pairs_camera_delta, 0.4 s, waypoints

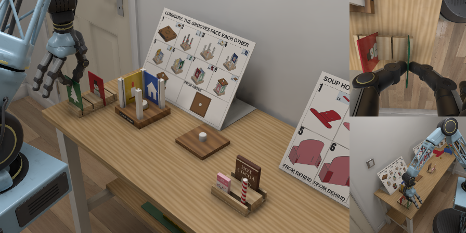R -338 -122 1491, 1 82 57, -73 40 -56, 0, tips 0 -13 176, 30 113 165, 0 11 178, -30 113 165. Camera 875, -1 -82 -57

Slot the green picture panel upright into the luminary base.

position x=-1 y=-33 z=-23 rotation rx=-0.1 ry=+0.0 rz=+0.0 grip=-1 thumb thumb_x=+0 thumb_y=+1 thumb_z=-1 index index_x=+0 index_y=+0 index_z=+0 middle middle_x=+0 middle_y=-3 middle_z=-1 ring ring_x=+0 ring_y=+0 ring_z=+0
